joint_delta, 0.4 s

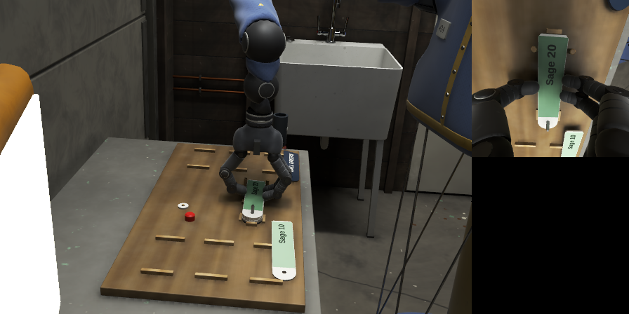R joints 100 14 -114 113 -67 0 21, 616 48 35, 0 -1 -100, -97 25 0, 36, tips 0 -30 159, 15 28 161, -15 28 161. Torso joints 662. Base. Camera 865 1174 606, -16 -91 -38, -99 16 4

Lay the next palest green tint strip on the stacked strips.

R500500500500500500500507t500496500i500504500m500504500
